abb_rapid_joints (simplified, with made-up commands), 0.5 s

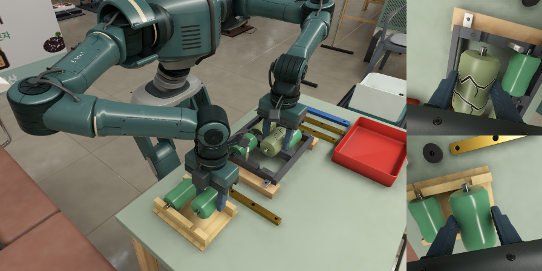R joints 82 67 -93 111 -97 82 -46, 411 -312 85, 0 0 -100, 100 1 0, 51. L joints 91 3 -98 83 -88 82 -10, 433 -61 114, 0 0 -100, -100 -1 0, 51. Torso joints 405. Base. Camera 672 -632 600, -52 59 -62, 75 66 -1
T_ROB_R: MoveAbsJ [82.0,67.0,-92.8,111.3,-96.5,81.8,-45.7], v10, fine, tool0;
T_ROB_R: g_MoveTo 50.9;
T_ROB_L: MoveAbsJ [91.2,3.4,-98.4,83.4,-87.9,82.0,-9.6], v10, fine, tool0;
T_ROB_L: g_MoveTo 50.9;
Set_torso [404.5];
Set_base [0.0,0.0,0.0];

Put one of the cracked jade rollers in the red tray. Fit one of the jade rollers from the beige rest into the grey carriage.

T_ROB_R: MoveAbsJ [90.1,53.1,-90.9,113.1,-90.2,89.3,-30.7], v300, fine, tool0;
T_ROB_R: g_MoveTo 44.1;
T_ROB_L: MoveAbsJ [93.0,13.2,-98.4,81.3,-89.5,81.1,-21.5], v300, fine, tool0;
T_ROB_L: g_MoveTo 43.1;
Set_torso [396.6];
Set_base [-0.1,0.0,0.0];
